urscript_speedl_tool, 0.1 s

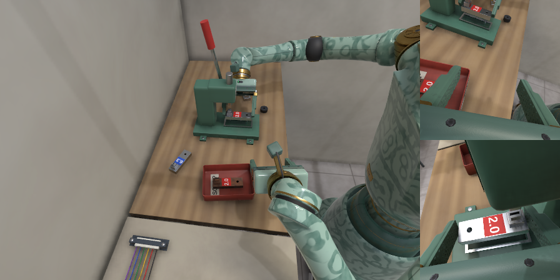R 65 571 640, -12 55 -83, -99 1 15, 92. L 124 512 369, 0 54 84, 100 0 0, 80. Base. Camera 645, -5 74 67, 100 7 0

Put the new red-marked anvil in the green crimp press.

speedl(in_tool([-0.014, 0.007, 0.010, 0.00, 0.00, 0.00]), a=5) # right
rq_move(66) # right
speedl(in_tool([0.000, 0.000, 0.000, 0.00, 0.00, 0.00]), a=5) # left
rq_move(70) # left
set_base([0.000, 0.000, 0.00])
